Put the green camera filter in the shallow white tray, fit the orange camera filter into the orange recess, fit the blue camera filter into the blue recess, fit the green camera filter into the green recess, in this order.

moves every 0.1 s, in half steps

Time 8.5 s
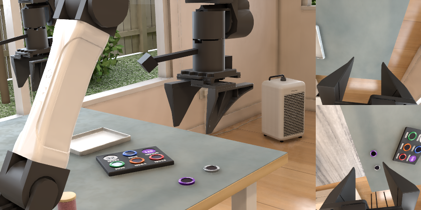C514 R513568464498600499433500574075 L413569573499600498433501574075

R500500500500500500465
R491502507500496500500
R476506517502490500500
R455512529504482500500
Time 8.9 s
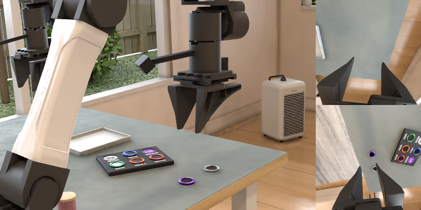C514 R510569466497600499430499572040 L413569573499600498433501574075

R436514541506474497500
R425514551508470497500
R420514555508470497500
R418520556508472497500
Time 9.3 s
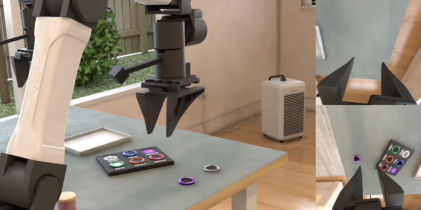C514 R495573477498600502418498557040 L413569573499600498433501574075

R414526554508472497500
R417534550506470497500
R425540545506470497500
R442544535506474499500
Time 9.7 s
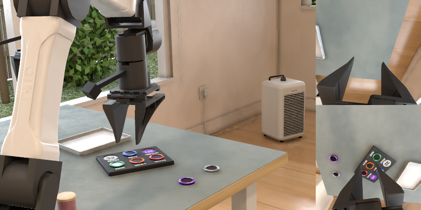C514 R480580487500600506408497539040 L413569573499600498433501574075

R462548520504478500500
R477546509502484500500
R488538499
R496526496
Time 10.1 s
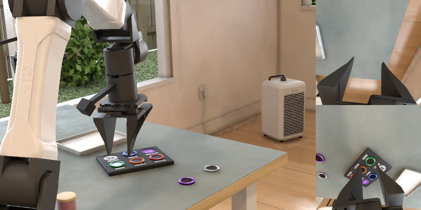C514 R476586489500600509405497531040 L413569573499600498433501574075

hold
R496512498
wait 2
R494516497496504502500
R488522497496514502500
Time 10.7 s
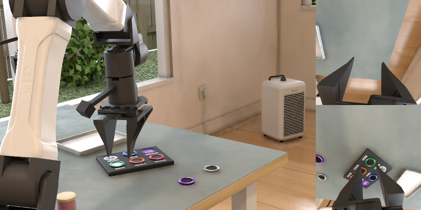C514 R476588489500600508406497533040 L413569573499600498433501574075

R488526497496518502500
R490528499
R492528499498504502500
R494524497
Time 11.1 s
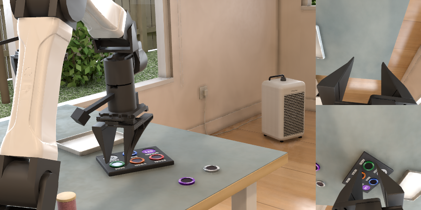C514 R475591489499600508408496540040 L413569573499600498433501574075

R496518496
R496514496498500500486
hold
hold
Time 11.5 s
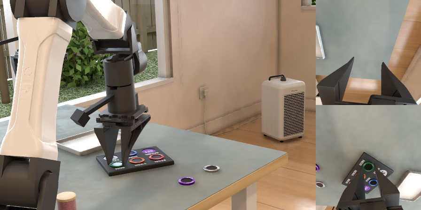C514 R475591489500600508408496540029 L413569573499600498433501574075

R496514496498500502494
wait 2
R496494498
R492474503
R484462522500492500500
R475458549504484500500
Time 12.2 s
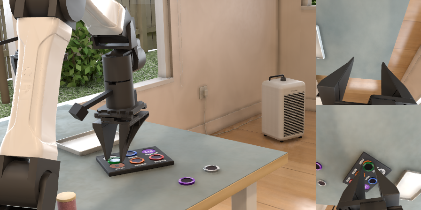C514 R473588489499600507408496538029 L413569573499600498433501574075

R462466573504478500500
R451478582500476500500
R443492587498474500500
R443502587498474500500
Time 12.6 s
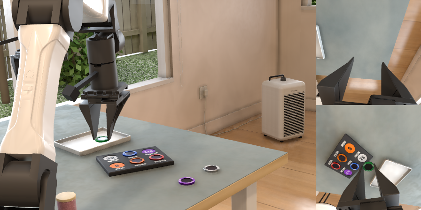C514 R465582505498600510403496524029 L413569573499600498433501574075

R447510584500474500500
R450514578498476500500
R459522563498478500500
R470528542496482500500
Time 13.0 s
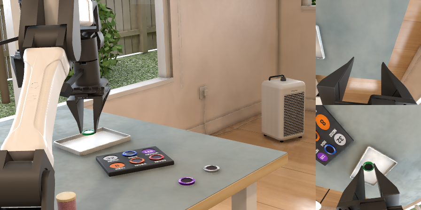C514 R456583522497599512400496508029 L413569573499600498433501574075

R481532514494488501500
R490528503
R494518499
hold
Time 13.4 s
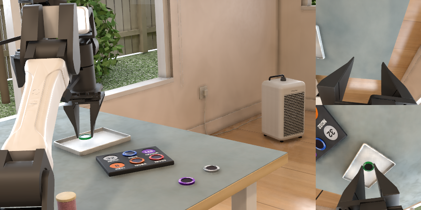C514 R454587524497599510400496504029 L413569573499600498433501574075

hold
R498520496
R498528496
R498530496
